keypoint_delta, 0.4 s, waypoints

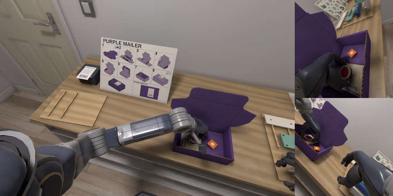R 447 520 113, 0 95 31, 1 -31 95, 39, tips 15 20 124, 24 74 126, 6 74 125, -10 41 67, -21 39 60. L 212 622 284, -1 100 -1, -90 -1 -43, 42, tips 15 -19 124, 24 -73 126, 6 -78 124, -10 -43 56, -22 -42 51. Base. Head 16 50. Camera 658, 0 77 64, 100 0 0

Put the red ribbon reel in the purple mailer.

R500500500501499504500502496t500500500i500500500m500500500r500500500l500500500 L500503500515500508488499496t502488498i499511498m500501500r500500500l501501500 B500500500
